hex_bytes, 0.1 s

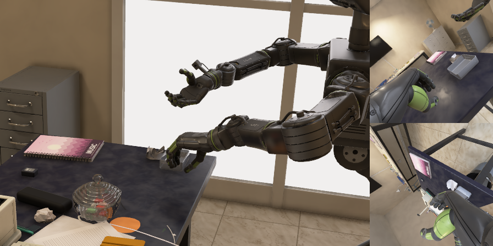R -5 546 1828, -52 -48 -71, -48 85 -23, 64, tips 15 7 125, 21 86 126, 4 87 125, -12 88 122, -27 89 109. L 22 692 1538, -33 93 17, 82 37 -43, 19, tips 15 -30 124, 21 -64 125, 4 -64 126, -12 -64 121, -27 -66 109. Camera 756, 1 35 94, 100 -4 0

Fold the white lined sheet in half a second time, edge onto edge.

8A48608207F4A139FE5488008008008008008008008008008008008008008008007FD802804800800800CC2800800800800800800800800800800800800800800800
